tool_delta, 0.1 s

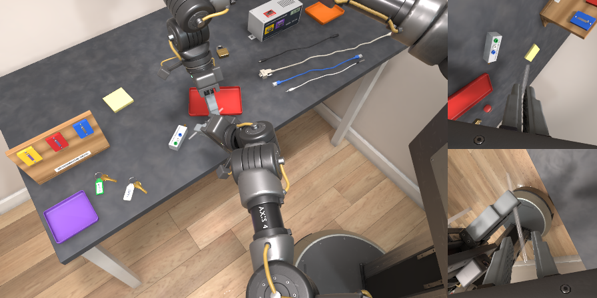R -24 659 508, 25 89 -37, -26 43 87, 25. L -57 692 474, -65 54 53, -59 -80 10, 4. Camera 888, 0 86 52, 100 0 0

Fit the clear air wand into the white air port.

R500500500500500500500 L500500500500500500496
